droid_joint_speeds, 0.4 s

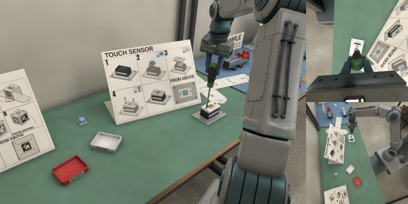R joints 74 30 26 84 -14 69 -139, 365 -458 226, 0 0 -100, 100 5 0, 31. Torso joints 460. Base. Camera 29 374 636, 50 -67 -54, -79 -61 2

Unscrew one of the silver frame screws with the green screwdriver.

[0.16, 0.04, 0.25, 0.00, -0.15, 0.02, -1.15, 0.76, 0.000, 0.000, 0.000, 0.000]
